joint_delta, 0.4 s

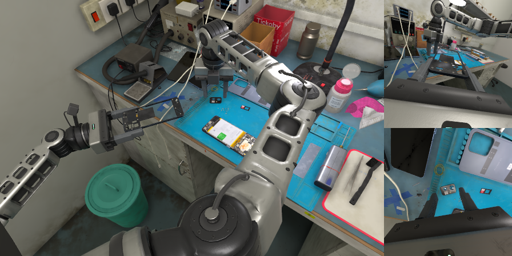R joints 70 62 -66 71 79 -93 -138, 487 -460 797, 0 0 -100, -57 -82 0, 52. L joints 54 5 -66 65 138 -48 92, 449 -195 863, -17 -99 0, -99 17 0, 73. Torso joints 285. Camera -8 -188 1353, 58 -20 -79, -44 -89 -9

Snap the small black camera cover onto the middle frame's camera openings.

R478497497493497526479500 L500500500500500500500490
